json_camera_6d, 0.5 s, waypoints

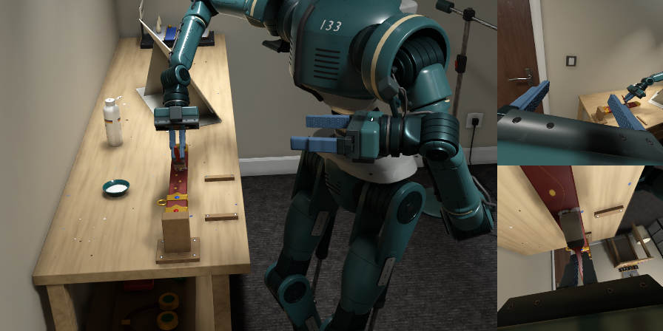R -177 -27 1599, 6 96 -28, 100 -5 5, 10. L 95 -55 1049, -96 -5 28, 28 -35 89, 110. Base. Camera 890, -2 -88 -48
{"right": {"position": [-0.177, -0.027, 1.599], "rotation": [-0.032, 0.285, 0.958, 0.998, -0.049, 0.048], "gripper": 0.010}, "left": {"position": [0.095, -0.055, 1.049], "rotation": [-0.052, -0.937, -0.346, 0.283, -0.346, 0.894], "gripper": 0.110}, "base": [0.000, 0.000, 0.000]}

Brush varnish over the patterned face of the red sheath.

{"right": {"position": [-0.177, -0.030, 1.606], "rotation": [-0.032, 0.284, 0.958, 0.998, -0.049, 0.048], "gripper": 0.000}, "left": {"position": [0.094, -0.055, 1.049], "rotation": [-0.052, -0.937, -0.346, 0.283, -0.346, 0.894], "gripper": 0.110}, "base": [0.000, 0.000, 0.000]}
